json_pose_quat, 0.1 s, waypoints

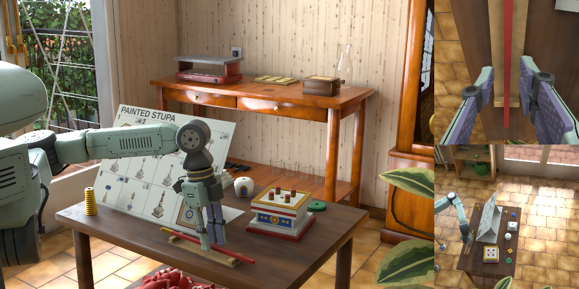R 672 -95 40, -1 -17 -98, 100 -4 0, 30. Base. Camera -209 -756 606, 77 56 -29, 58 -81 -2
{"arm": {"position": [0.672, -0.095, 0.040], "rotation": [0.061, 0.719, 0.690, -0.063], "gripper": 0.030}, "base": [0.000, 0.000, 0.000]}

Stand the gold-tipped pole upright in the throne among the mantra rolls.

{"arm": {"position": [0.672, -0.095, 0.033]}}
